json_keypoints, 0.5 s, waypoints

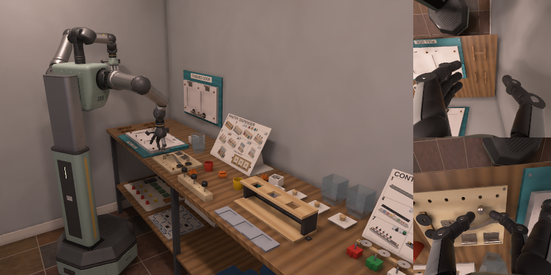R 155 -485 907, 1 1 -100, 53 85 1, 26, tips 0 -23 145, 23 102 129, 0 21 147, -23 102 130. L 578 191 1272, -1 0 -100, 63 77 -1, 76, tips 0 48 145, 23 -46 147, 0 -46 146, -23 -46 147. Base. Camera -1443 -1523 1619, 86 39 -32, 41 -91 0
{"right": {"points": [153.8, -486.8, 1027.5, 142.3, -504.8, 907.2, 166.8, -466.0, 907.8], "thumb": [0.0, -22.5, 144.8], "index": [23.0, 102.5, 129.1], "middle": [0.0, 21.1, 146.8], "ring": [-23.0, 101.6, 130.2]}, "left": {"points": [579.1, 190.7, 1392.1, 607.9, 227.7, 1271.6, 547.1, 153.3, 1272.6], "thumb": [0.0, 48.0, 144.5], "index": [23.0, -45.8, 146.7], "middle": [0.0, -45.7, 146.3], "ring": [-23.0, -45.9, 146.9]}, "base": [0.0, 0.0, 0.000]}

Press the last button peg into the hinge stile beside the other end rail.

{"right": {"points": [53.4, -612.3, 1024.0, 42.2, -631.3, 903.8, 67.0, -592.1, 904.2], "index": [23.0, 101.7, 129.4], "middle": [0.0, 21.0, 146.5], "ring": [-23.0, 102.4, 129.8]}, "left": {"points": [579.3, 190.7, 1391.7, 608.2, 227.8, 1271.2, 547.1, 153.2, 1272.2], "thumb": [0.0, 48.1, 144.4], "index": [23.0, -46.2, 146.7], "middle": [0.0, -46.1, 146.3], "ring": [-23.0, -46.2, 146.9]}}
